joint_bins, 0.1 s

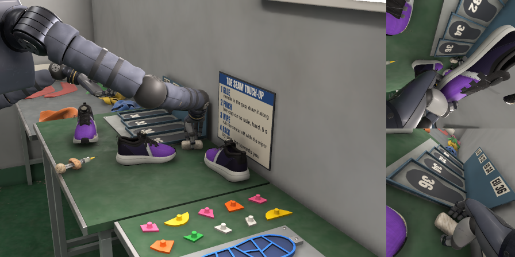R joints 43 47 -56 63 92 -45 -51, 598 -343 886, 2 -3 -100, 70 72 -1, 54, tips 15 12 124, 21 81 125, 4 81 125, -13 82 122, -28 84 109. L joints 12 13 -36 114 -129 48 -25, 475 -94 1114, 42 -84 35, -8 34 94, 22, tips 15 -27 124, 20 -66 124, 4 -62 125, -13 -56 120, -28 -62 109. Torso joints 845. Base. Camera -666 -1238 1504, 77 54 -34, 57 -82 0

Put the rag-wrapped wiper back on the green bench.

128 128 128 128 128 128 128 144 128 128 128 128 128 128 128 128 128 128 128 128 128 128 128 128 128 128 128 128 128 128 17 128 128 128 128 128 128 128 128 128 128 128 128 128 128 128 128 128 128 128
